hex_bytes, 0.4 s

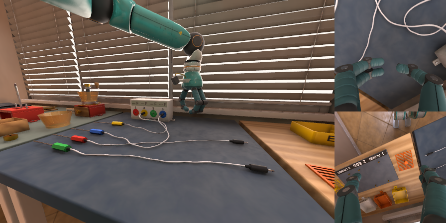R 385 -90 54, 0 100 0, -80 0 60, 126, tips 0 -75 146, 12 74 147, -12 74 147. L 86 92 415, -1 100 0, -46 0 89, 23, tips 0 20 130, 12 -20 131, -12 -19 131. Base. Head 37 12. Camera 170, 0 21 98, 100 0 0

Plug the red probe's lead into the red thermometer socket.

8008008008008008000008008008008008008008008008006BF56888E817801B8FD1E800800800800800800800800800800800800800800
